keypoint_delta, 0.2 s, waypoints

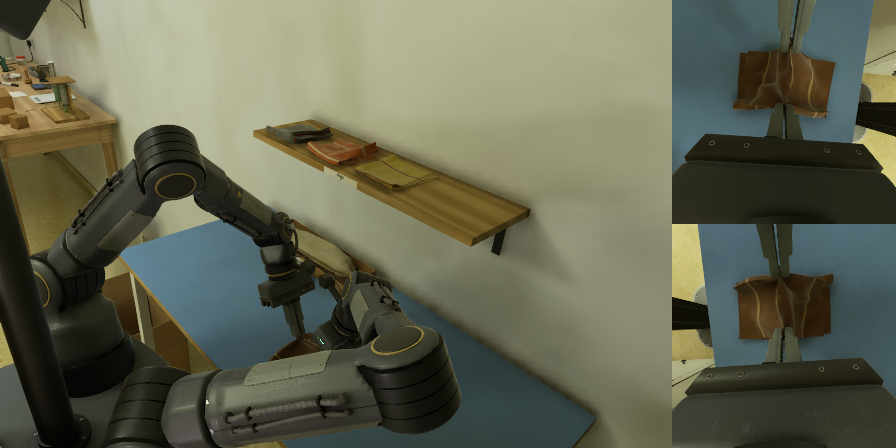R 21 709 751, -27 91 31, 74 0 67, 4. L -43 710 823, 27 91 -30, -74 0 -67, 3. Base. Camera 784, 3 48 88, 100 -6 0

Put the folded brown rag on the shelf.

R504469499503499503497500497 L503469502502499503496499496 B500500500
